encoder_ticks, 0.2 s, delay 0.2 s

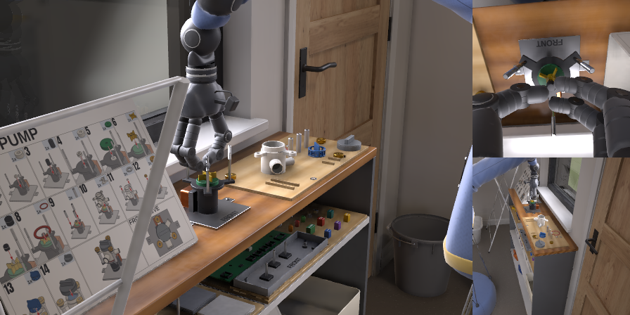R joints 120 0 -109 100 -67 26 105, 650 207 962, 0 -1 -100, 8 100 -1, 2, tips 0 -15 159, 15 13 161, -15 8 159. Torso joints 579. Camera -175 1274 1427, 54 -78 -32, -82 -57 0
3408,2048,806,3181,1291,2344,3239,2,0,-15,159,15,13,161,-15,8,159,579

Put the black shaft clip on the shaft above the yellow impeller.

3402,2047,803,3182,1293,2336,3240,0,0,-12,157,15,8,159,-15,8,159,579
